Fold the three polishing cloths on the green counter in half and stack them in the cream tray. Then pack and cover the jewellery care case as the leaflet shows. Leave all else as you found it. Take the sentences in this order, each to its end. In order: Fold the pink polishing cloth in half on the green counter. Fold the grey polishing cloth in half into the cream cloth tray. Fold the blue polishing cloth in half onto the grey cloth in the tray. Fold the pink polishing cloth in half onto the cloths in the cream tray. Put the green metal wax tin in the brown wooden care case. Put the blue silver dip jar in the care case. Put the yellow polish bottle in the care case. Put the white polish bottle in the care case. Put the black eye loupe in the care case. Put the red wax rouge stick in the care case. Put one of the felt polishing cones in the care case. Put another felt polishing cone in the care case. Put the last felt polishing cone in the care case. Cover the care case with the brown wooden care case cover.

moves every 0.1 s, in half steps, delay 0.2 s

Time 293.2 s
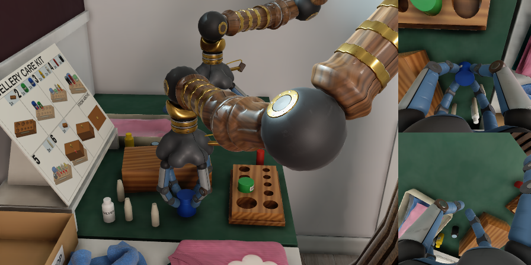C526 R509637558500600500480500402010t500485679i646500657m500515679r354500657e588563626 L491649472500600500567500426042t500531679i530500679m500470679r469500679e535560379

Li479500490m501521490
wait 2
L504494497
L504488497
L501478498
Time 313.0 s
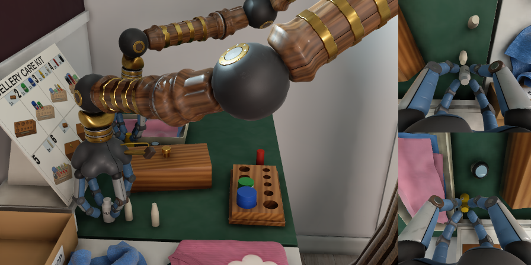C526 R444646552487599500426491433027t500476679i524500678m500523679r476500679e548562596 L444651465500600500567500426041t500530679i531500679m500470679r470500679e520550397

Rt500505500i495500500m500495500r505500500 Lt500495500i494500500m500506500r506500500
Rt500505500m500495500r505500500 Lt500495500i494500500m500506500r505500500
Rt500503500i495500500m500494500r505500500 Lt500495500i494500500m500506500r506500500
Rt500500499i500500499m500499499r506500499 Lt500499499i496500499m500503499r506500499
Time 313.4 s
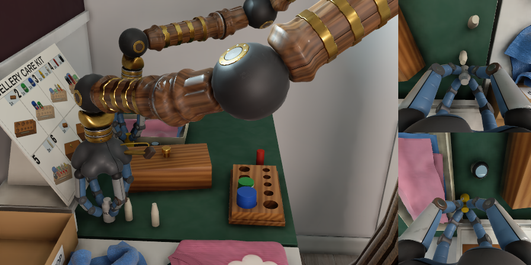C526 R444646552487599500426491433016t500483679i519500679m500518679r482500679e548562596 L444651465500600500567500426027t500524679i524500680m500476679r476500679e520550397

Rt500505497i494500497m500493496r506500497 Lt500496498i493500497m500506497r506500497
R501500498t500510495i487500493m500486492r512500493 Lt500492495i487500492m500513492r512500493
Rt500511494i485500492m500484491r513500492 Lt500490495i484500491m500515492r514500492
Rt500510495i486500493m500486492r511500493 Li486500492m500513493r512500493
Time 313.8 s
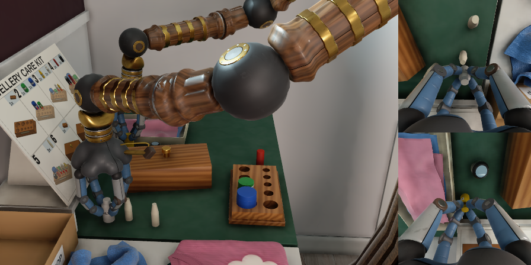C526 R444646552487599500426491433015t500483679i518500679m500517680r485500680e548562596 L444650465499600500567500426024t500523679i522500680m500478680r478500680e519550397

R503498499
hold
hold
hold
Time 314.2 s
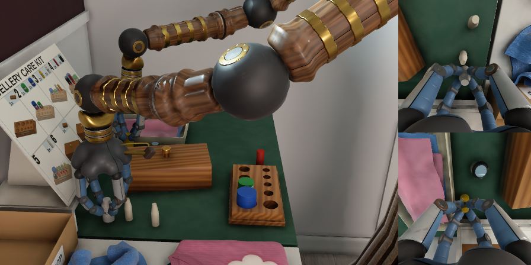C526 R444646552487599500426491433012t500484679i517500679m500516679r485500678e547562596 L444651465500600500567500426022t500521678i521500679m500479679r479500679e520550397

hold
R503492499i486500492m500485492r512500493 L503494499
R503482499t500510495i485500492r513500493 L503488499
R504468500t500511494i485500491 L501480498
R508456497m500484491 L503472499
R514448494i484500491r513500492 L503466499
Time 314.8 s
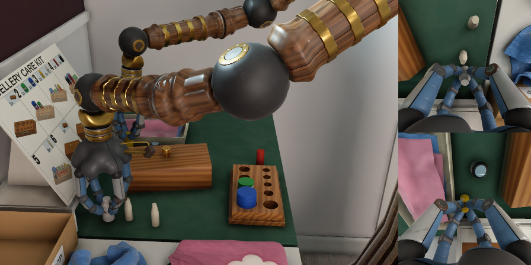C526 R444644552487599500426491433012t500484679i517500679m500516679r485500678e548562597 L444650465499600500567500426022t500521678i521500679m500479679r479500679e519550397

R522444493r514500492e496484516 L503466499
R532444490501500498500t500512493i482500490m500482490r516499491 L503466499501500498500
R540446484t500513493i482500489m500481489 L503468499e489482499
R543462482 L503470499
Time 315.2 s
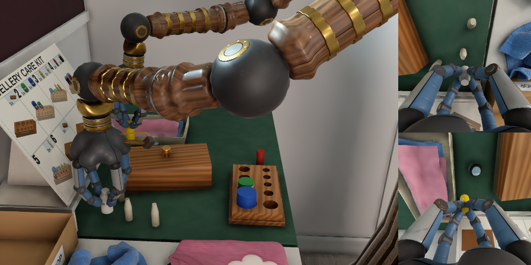C526 R447634551487599500426490433012t500485679i517500679m500516679r485500678e549560601 L444643465499600500567500426022t500521678i521500679m500479679r479500679e519548394

R546476481 L501472498
R546488481 L503476499
R547494479 L505478498
R549498476 L512478499
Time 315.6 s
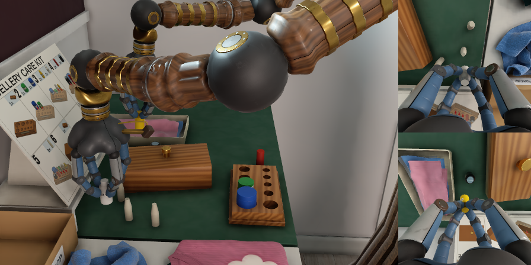C526 R456625548487599501426491433012t500485679i517500679m500516679r485500678e553561604 L444637465500600500567500426022t500521678i521500679m500479679r479500679e518545392

R551496475e515510501 L519478498
R554498474 L528480499
R554498474 L533484497
R556498470 L534486500
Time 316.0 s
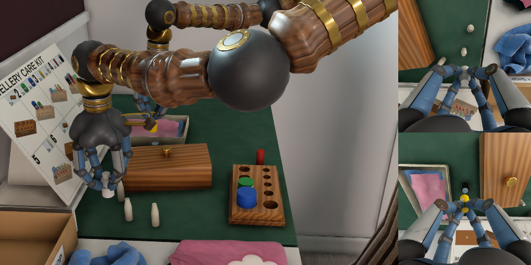C526 R465625543487599501426491433012t500485679i517500679m500516679r485500678e558565605 L446633465500600500567500426022t500521678i521500679m500479679r479500679e518544390

R556496470 L532488499
R559498469501498498500 L532494499
R558498471 L532496499e502500492
R559498469 L530496498
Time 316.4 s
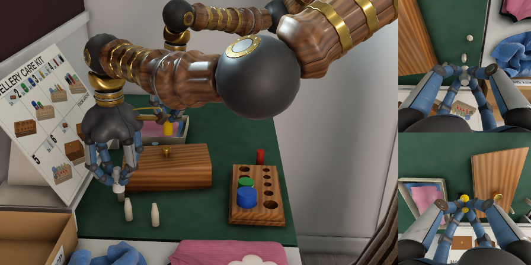C526 R478624537487599501426491433012t500485679i517500679m500516679r485500678e565570605 L453629465500600500567500426022t500521678i521500679m500479679r479500679e521545385

R559498469e516514495 L530494499
R559498468e514512494 L530496499
R559498468e515514492 L532496499
R559500469e516516490 L532496499
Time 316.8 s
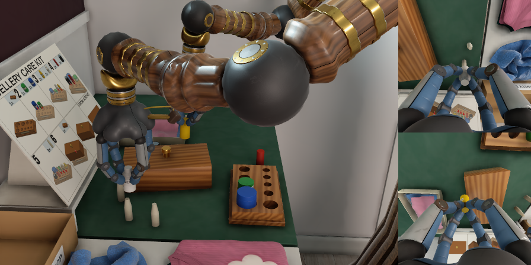C526 R489624531487599501427491432012t500485679i517500679m500516679r485500678e570574605 L459629464500600500567500426022t500521678i521500679m500479679r479500679e523545381

R558500471e516514490 L530496498
R556498470e506504497 L530496498
R554498469e489486512 L531498500
R555502472e490490511 L531498500
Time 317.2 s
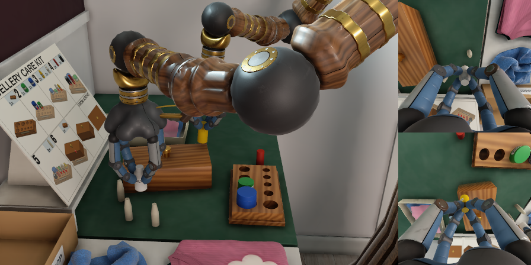C526 R504624524487599501427491432012t500485679i517500679m500516679r485500678e575577603 L466628464500600500567500426022t500521678i521500679m500479679r479500679e525547378

R556504470e504504497 L532498499499500497500
R557508469 L532496499
R557514469 L532496499
R552520473 L534498500
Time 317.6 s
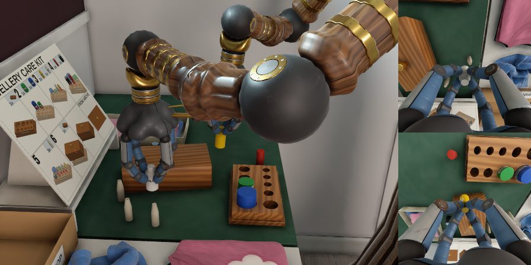C526 R515625517487599501427491432012t500485679i517500679m500516679r485500678e575576605 L473628464500600500567500426022t500521678i521500679m500479679r479500679e527548376

R544524476 L534498500
R534530482 L530498499
R523532490 L526498498
R513526496 L519498498
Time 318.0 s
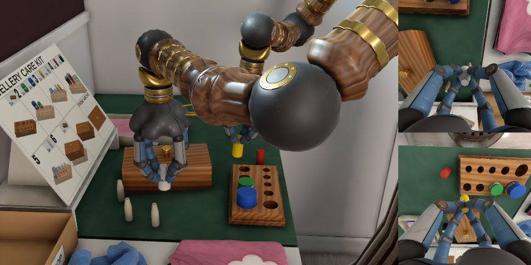C526 R526629511487599501427491432012t500485679i517500679m500516679r485500678e579579603 L480628464501600500567500426022t500521678i521500679m500479679r479500679e530550373

R508518497 L513498500
R505508498
hold
Lm501512494
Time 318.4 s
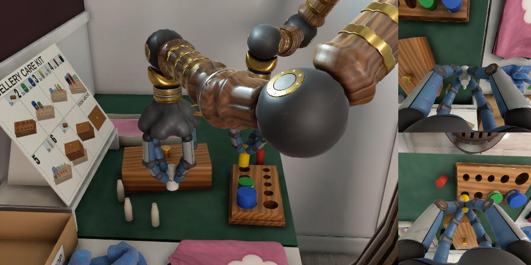C526 R530635509488599501427492432012t500485679i517500679m500516679r485500678e581580602 L483627464501600500567500426022t500521678i521500679m500479679r479500679e532551372

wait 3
L502498501
hold
Rt501513493i481500489r515499492
Rt501513493 L502498501
Rt501513493
Rt501513493
R502502501t501513493
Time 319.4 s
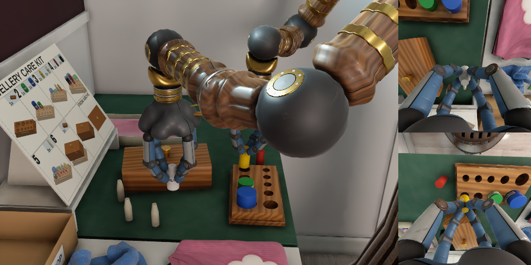C526 R530635509488599501427492432012t500485679i517500679m500516679r485500679e581580602 L484627464501600500567499426022t500521678i521500679m500479679r479500678e532551372

R502504501t501513493
R503506499t501513493
R503508499t501513493
R502508501t501513492
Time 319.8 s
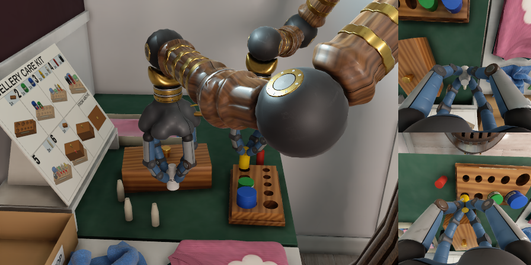C526 R530636509488599501427492432012t500485679i517500679m500516679r485500679e581580603 L484627464501600500567499426022t500521678i521500679m500479679r479500678e532551372

R502506501t501513492
R502506501t501513492
R502506501t501512493
R502508501t501512493
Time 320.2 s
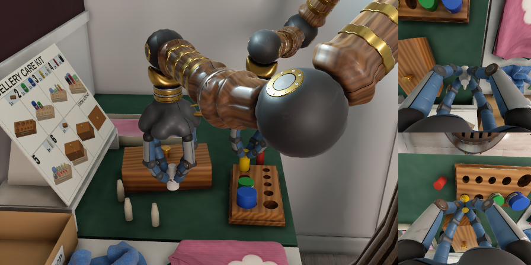C526 R530638509488599501427492432012t500485679i517500679m500516679r485500679e581580603 L484627464501600500567499426022t500521678i521500679m500479679r479500678e532551372

R503508499t501512493m501481489
R503506499t501512493
R503506499t501513493
R502508501t501513493
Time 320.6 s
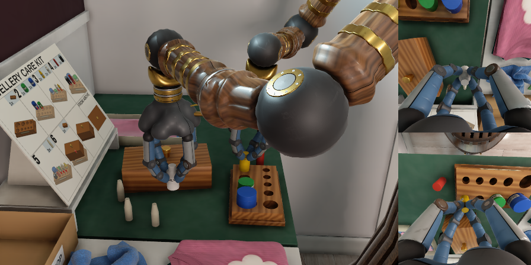C526 R530640509488599501427492432012t500485679i517500679m500516679r485500679e581580603 L484627464501600500567499426022t500521678i521500679m500479679r479500678e532551372

R502508501t501512493
R500506500t502513493
R500506500t502513493
R503506499t502513493
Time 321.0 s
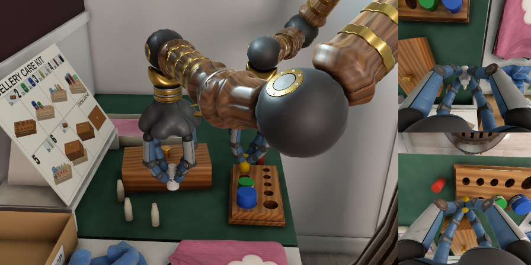C526 R530642509488599501427492432012t500485679i517500679m500516679r485500679e582580603 L484627464501600500567499426022t500521678i521500679m500479679r479500678e532551372

R502506501t502513493
R502498501t502512493
Rt502512493
Rt502512493i480500488
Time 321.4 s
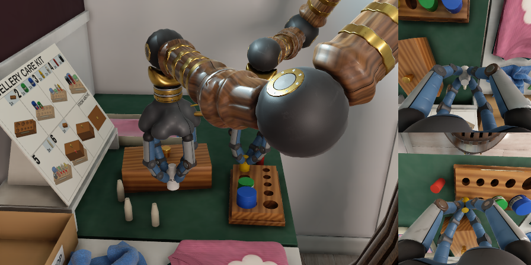C526 R530642509488599501427492432012t500485679i517500679m500516679r485500679e582580603 L484627464501600500567499426022t500521678i521500679m500479679r479500678e532551372

Rt502513493
Rt502512493
Rt502512493m500481489
Rt501508496i487500493m500488494r510500495
Rt500502499i497500499m500497499r502500499
Rt500499500i501500500m500501500r499500500
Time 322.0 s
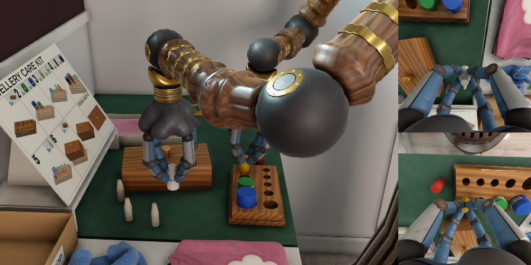C526 R530642509488599501427492432012t500485679i517500679m500516679r485500679e582580603 L484627464501600500567499426022t500521678i521500679m500479679r479500678e532551372

Rt500499500i502500500m500501500r499500500
Rt500498499i502500499m500502499r498500499
Rt500498499i502500499m500502499r498500499
Rt500493500i506500500m500507500r493500500
Rt500493500m500506500r493500500
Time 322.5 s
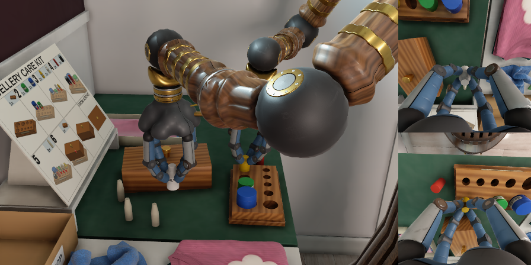C526 R530642509488599501427492432016t500482679i519500679m500518680r483500679e582580603 L484627464501600500567499426022t500521678i521500679m500479679r479500678e532551372

Rt500495500i504500500
Ri501500500
hold
hold
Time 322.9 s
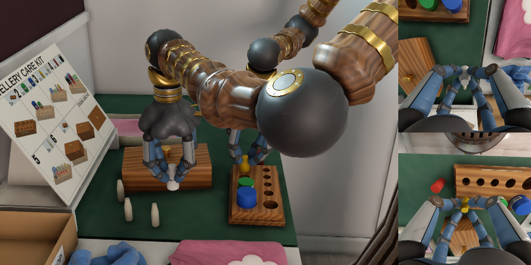C526 R530642509488599501427492432029t500475679i524500679m500524679r477500678e582580603 L484627464501600500567499426022t500521678i521500679m500479679r479500678e532551372

R503492499t500496500i504500500m500504500r495500500
R503480499t500491500i509500500m500509500r491500500
R502466501t500492500m500508500
R499458502 Lr512501494
R495466506
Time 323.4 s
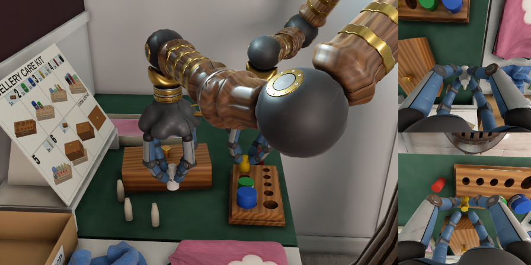C526 R530641509488599501427492432033t500473679i526500678m500526679r474500678e582580603 L484627464501600500567499426022t500521678i521500679m500479679r479500678e532551372

R484478514501500498500
R467486528500498496500
R454490541500496496500
R443492549500496496500
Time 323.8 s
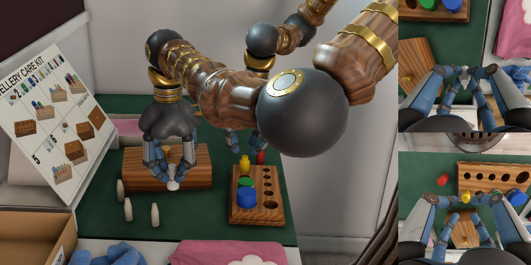C526 R528633511488599501427492432047t500467679i533500679m500533679r467500678e580579603 L484627464501600500567499426022t500522678i521500679m500479679r479501679e532551372

R438494551500496496500
R440496546499496497500
R445496537499496497500
R445498532499496497500 L508498502
